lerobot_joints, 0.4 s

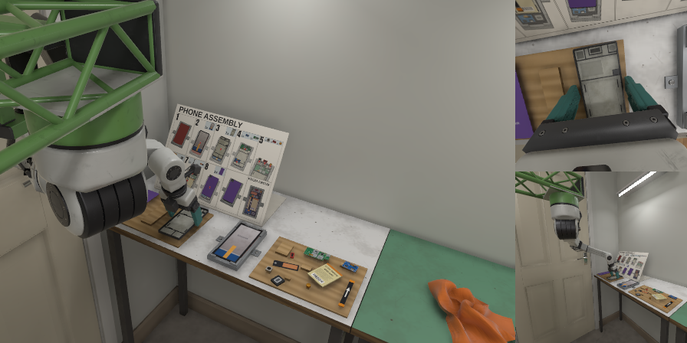R joints -61 79 112 88 -70 -50 154, 852 114 833, 33 -6 -94, -17 -99 0, 82. Torso joints 465. Base. Camera -99 -337 1597, 84 21 -50, 27 -96 6
{"j1.pos": -61.4, "j2.pos": 79.1, "j3.pos": 111.7, "j4.pos": 87.7, "j5.pos": -70.0, "j6.pos": -50.1, "j7.pos": 154.3, "grip.pos": 88, "t1.pos": 464.8, "forward.pos": 0.0, "left.pos": 0.0, "turn_left.pos": 0.0}

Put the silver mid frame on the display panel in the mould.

{"j1.pos": -61.4, "j2.pos": 79.1, "j3.pos": 111.7, "j4.pos": 87.7, "j5.pos": -70.1, "j6.pos": -50.1, "j7.pos": 154.4, "grip.pos": 80, "t1.pos": 464.8, "forward.pos": 0.0, "left.pos": 0.0, "turn_left.pos": 0.0}
